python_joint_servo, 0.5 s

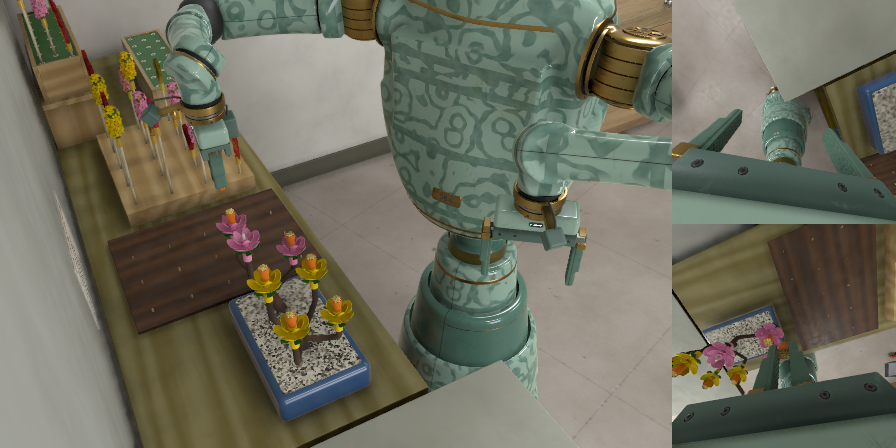R joints 88 59 -77 112 133 -122 127, 428 -286 310, -1 0 -100, -53 -85 0, 15. L joints 107 60 -108 143 -122 97 -103, 294 221 261, 0 1 -100, 41 -91 -1, 110. Torso joints 390. Base. Camera 1011 473 949, -59 -51 -63, -62 79 -6
right.servo_j([1.541, 1.033, -1.336, 1.961, 2.314, -2.137, 2.222])
right.gripper.move(0.015)
left.servo_j([1.862, 1.047, -1.888, 2.497, -2.131, 1.693, -1.796])
left.gripper.move(0.110)
torso.move(0.390)
base.move(0.000, 0.000, 0.000)

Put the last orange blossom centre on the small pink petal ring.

right.servo_j([1.621, 0.705, -1.390, 1.729, 2.318, -2.149, 2.283])
right.gripper.move(0.000)
left.servo_j([1.862, 1.047, -1.887, 2.498, -2.130, 1.693, -1.795])
